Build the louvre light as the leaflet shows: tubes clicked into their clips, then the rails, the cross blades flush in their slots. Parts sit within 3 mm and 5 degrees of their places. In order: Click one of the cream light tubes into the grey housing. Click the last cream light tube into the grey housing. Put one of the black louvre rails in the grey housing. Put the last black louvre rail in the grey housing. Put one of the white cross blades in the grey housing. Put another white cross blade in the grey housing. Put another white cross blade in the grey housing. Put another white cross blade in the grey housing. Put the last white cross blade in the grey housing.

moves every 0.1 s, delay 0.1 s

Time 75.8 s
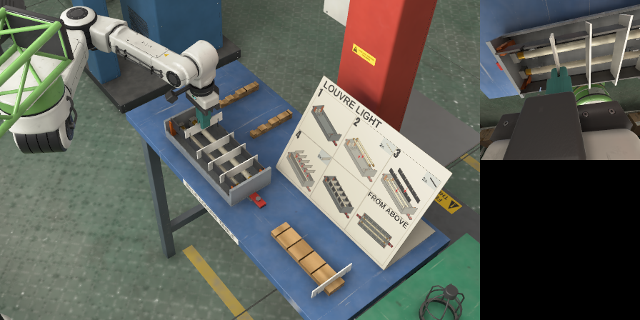C549 R477794536500600499561500420002e396733566

R500506499
R500508499
R500510500500501499500
R500512500
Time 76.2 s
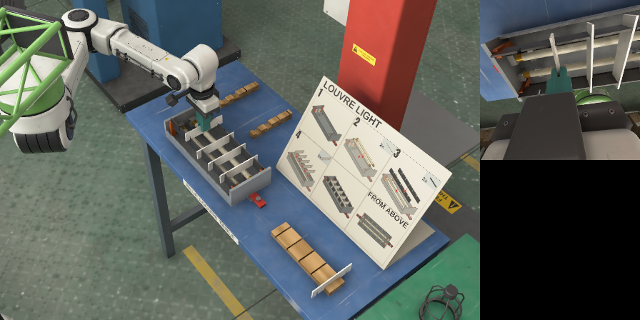C549 R477797536500600499560500420002e396735566

R500512500
R500510500
R500508500
R500506500
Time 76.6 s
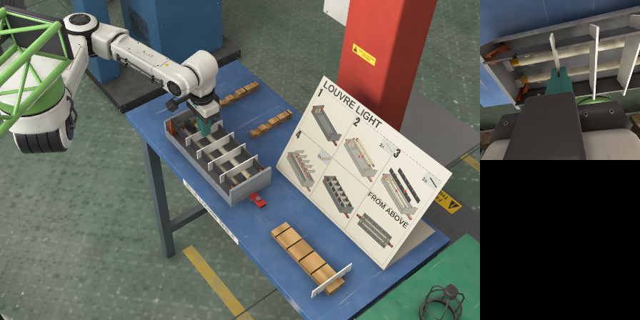C549 R477802536500600499560499420002e396738566

R500504499
R500503499
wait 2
R500502500500500500520
hold
R500501499
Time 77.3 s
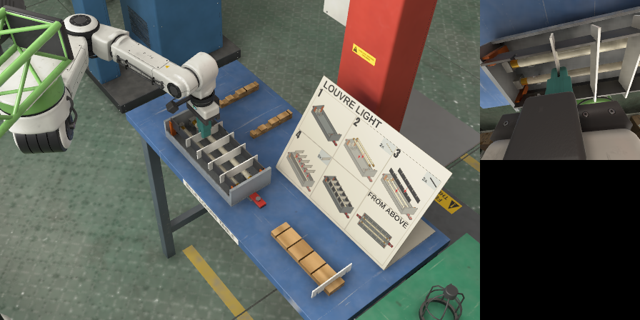C549 R477803536500600499560499420002e396739566

hold
hold
R500497500
R500489500
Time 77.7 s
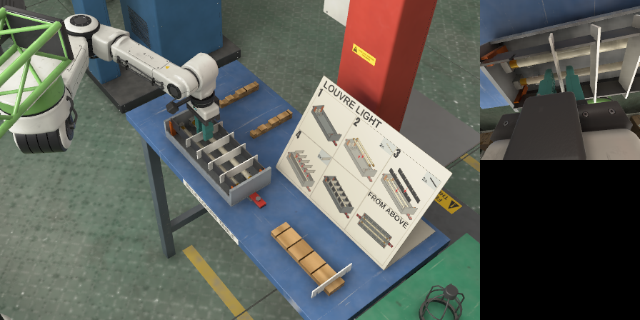C549 R477803536500600499560499420022e396739566

R502480498
R510478487
R520481473
R527489462
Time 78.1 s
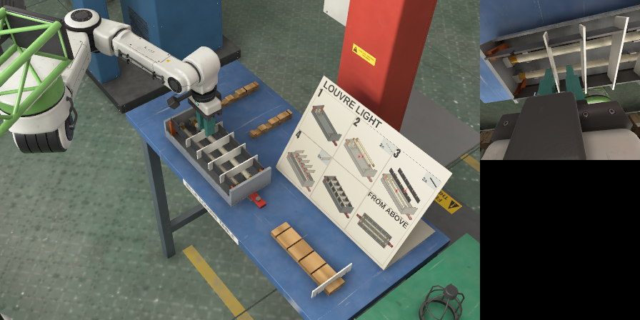C549 R480796532501600499560499420022e398735566

R531495457
R533499455
R534500454
R534500455500499500500
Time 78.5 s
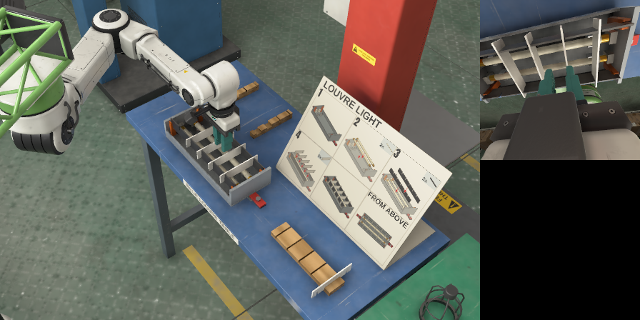C549 R492794514500600500560500420022e418733563

R533500455e552505478
R533499454500500500500
R533500454
R534500455
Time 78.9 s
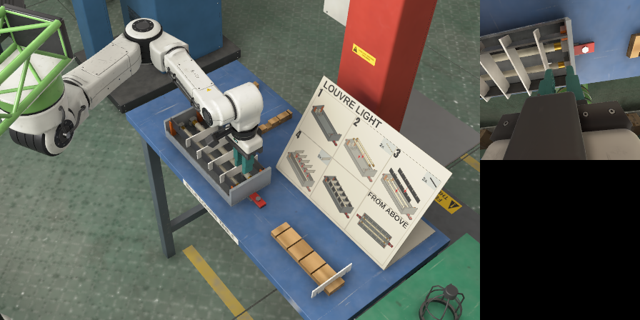C549 R506794494499600500560500420022e440734554

R534500455
R533499454
R533499454
R533499455
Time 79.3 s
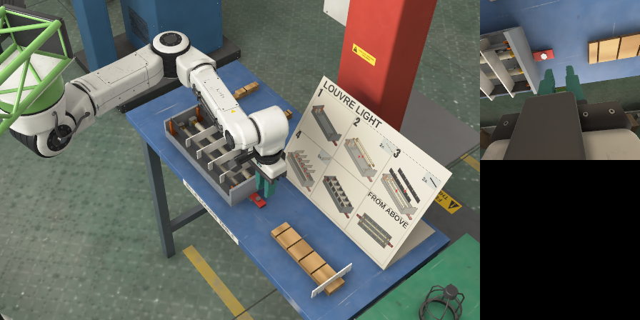C549 R520794475499600500560500420022e459734539

R533500455
R533500455
R534500455
R534500455
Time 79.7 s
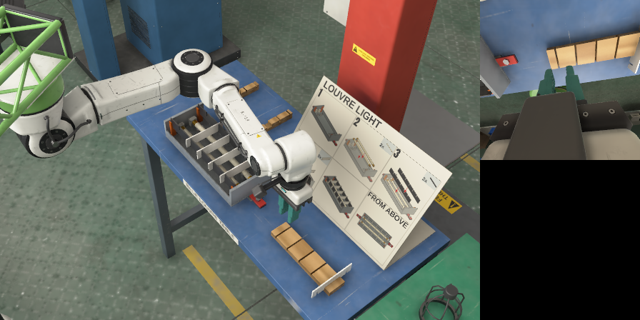C549 R534794455499600500560500420022e474734521

R533500455
R533502455
R533505455
R531511458
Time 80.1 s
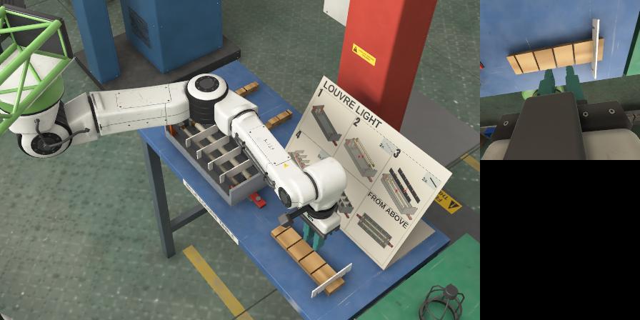C549 R548794436499600500560500420022e484733497

R527515464
R518517478
R509516490
R504510498
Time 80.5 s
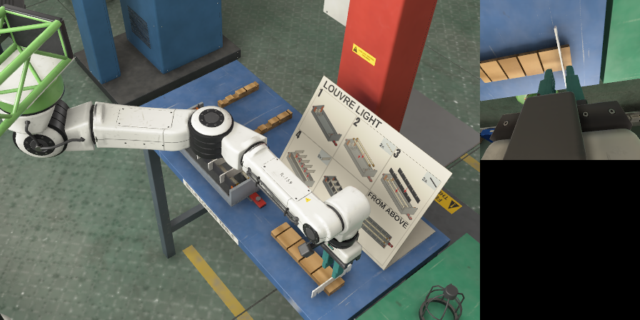C549 R557801423499600500560500420022e487736473

hold
R500500501501500500500
hold
hold
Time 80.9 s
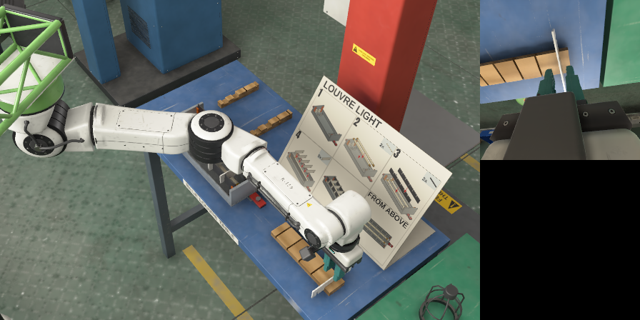C549 R558802423500600500560501420022e486738471

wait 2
R500504500
R500509500
R500516500499499500500
R500520500
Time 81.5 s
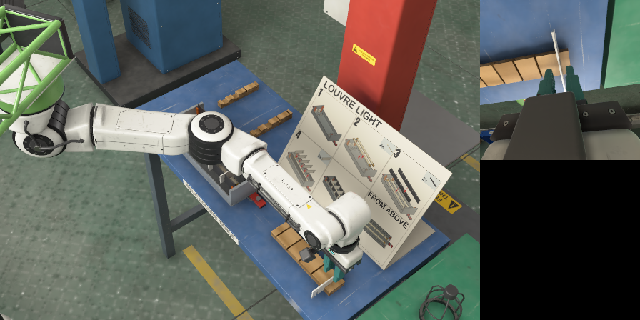C549 R558804423499600501560501420022e486739470

R500518500
R499512499
R500506500
hold
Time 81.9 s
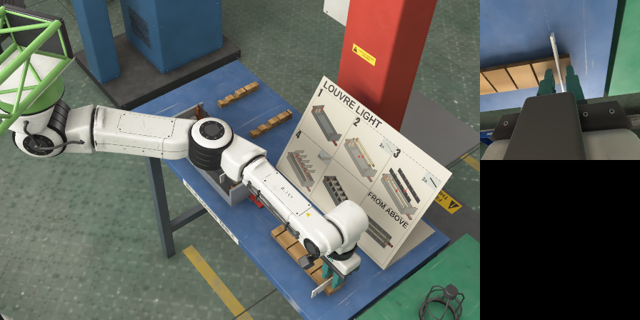C549 R557812423499600500561500421022e486743469

hold
hold
R500499500500500500478
hold
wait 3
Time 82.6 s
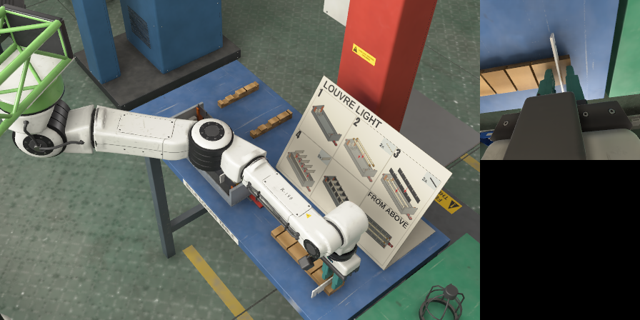C549 R558812423500600500561500421021e486743469

hold
hold
hold
hold
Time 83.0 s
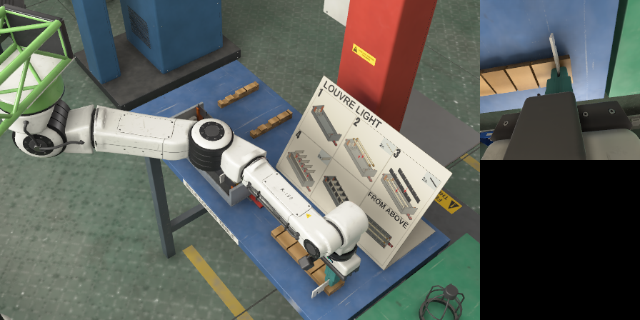C549 R558812423500600500561500421002e486743469

hold
R500496500
R500490500
R498478502
R495465505
R489460514e500482531
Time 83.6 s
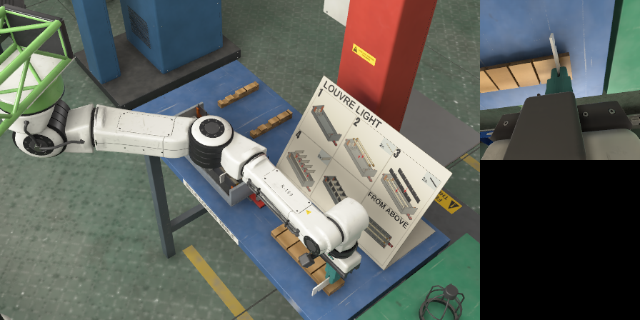C549 R557807423500600500561500421002e486740471

R482462525
R475471535500500500500
R469481541
R467491544
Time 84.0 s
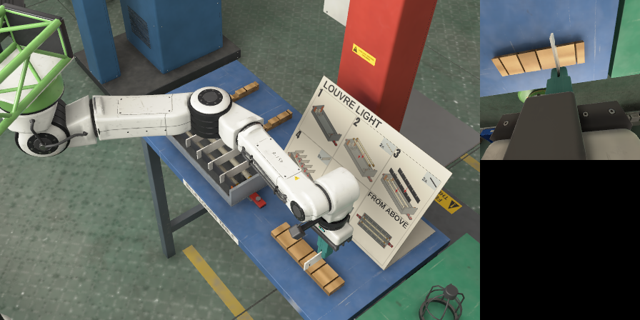C549 R551792433501600500561499421002e485733489

R467496545
R466499544
R466500544
R466500545
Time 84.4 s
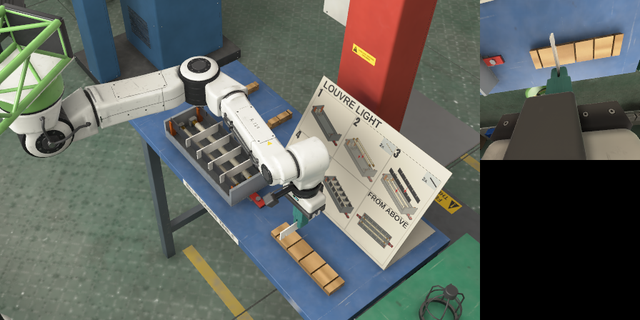C549 R537790451501600500561499421002e477732514

R466500545
R466501545
R467501544e464503541
R467500545500501501500e462503538
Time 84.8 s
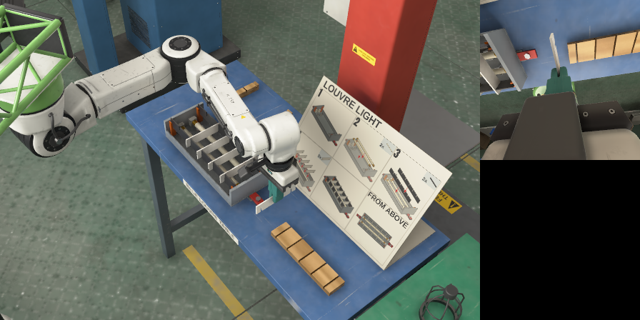C549 R523790470501600500561499421002e464731534

R467500545e460501535
R467500544e457500533
R466501544e455502530
R467500544
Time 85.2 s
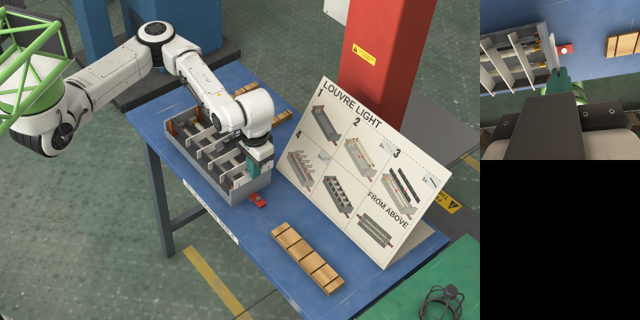C549 R510790489500600500560500420002e447732549

R467499544
R467500544
R467500544
R467500544
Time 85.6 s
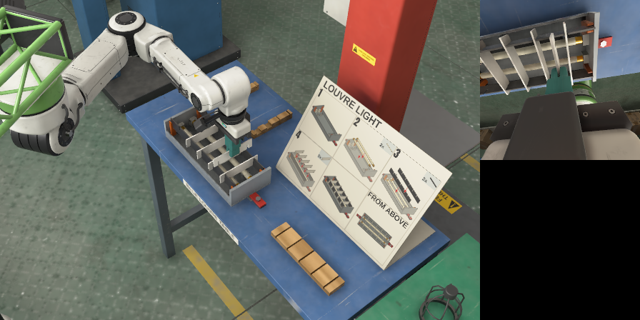C549 R496790508500600500560500420002e427732560

R467499544
R467500545
R467500544
R468501543
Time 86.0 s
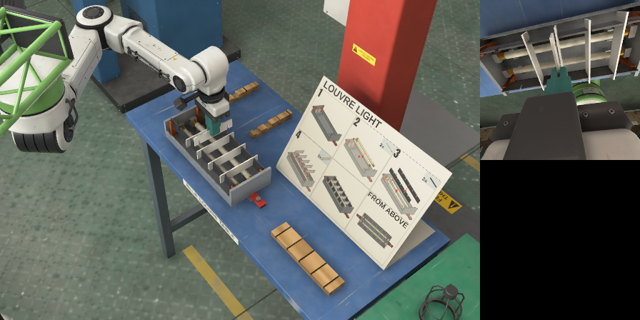C549 R482790527500600500560500420002e405732566

R470503540e458504499
R476506532e468508498
R485508520e481508498
R493507509e492503499
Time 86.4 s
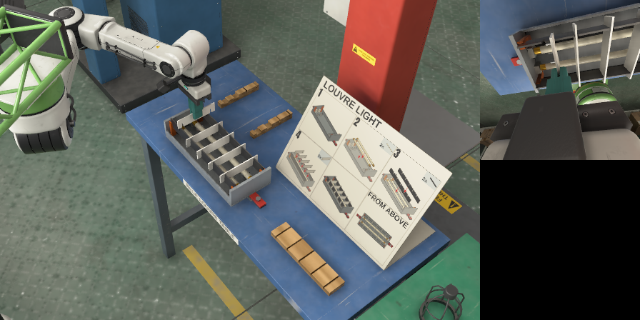C549 R470791544500600499560500420002e387734566

R498505503
hold
hold
hold
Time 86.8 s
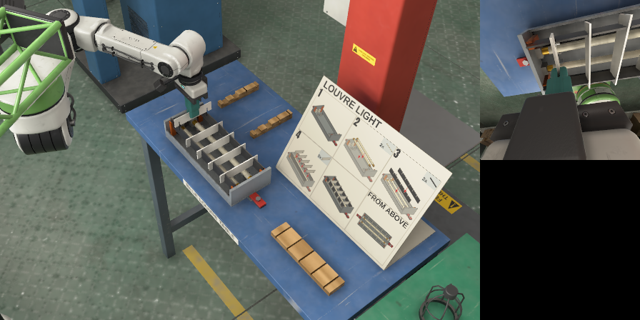C549 R468793547500600500560500420002e385735566

R500501500
R499503500
R499505500
R500506500
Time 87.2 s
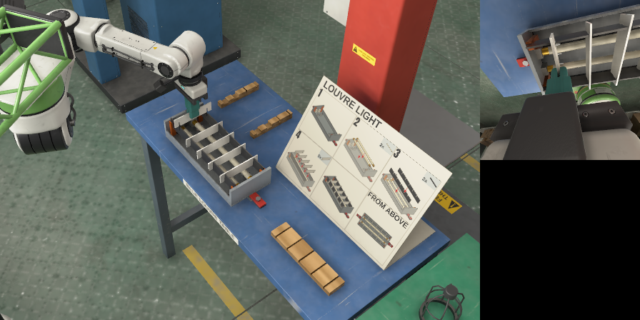C549 R468794547500600500560500420002e385735566

R500508500
R500510499
R500511500
R500511500
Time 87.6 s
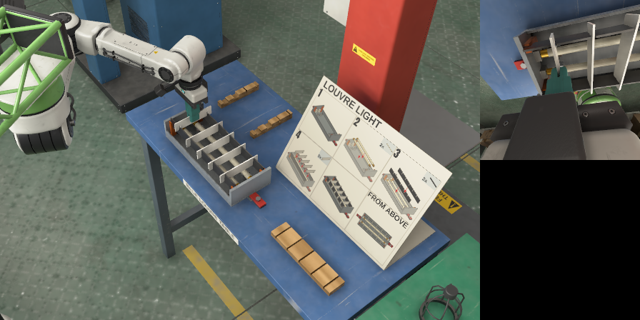C549 R468798547500600500560500420002e385737566

R500511500
R500509500
R500506500
R500504500
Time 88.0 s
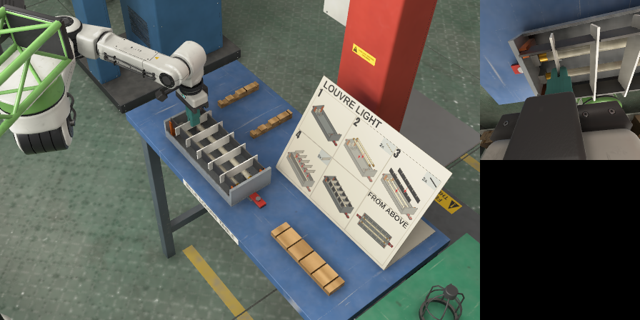C549 R468802547500600500560500420002e385740566

R500502500
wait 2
R500502500500500500540
R500501500500500500540
R500501500500500500540
R500500500500500500540
R500499500500500500540
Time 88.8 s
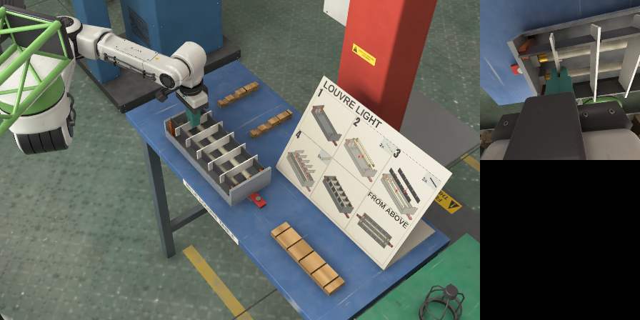C549 R468803547499600500560500420013e385740566

R500498500500500500539
R500494500
R500488500
R500477499
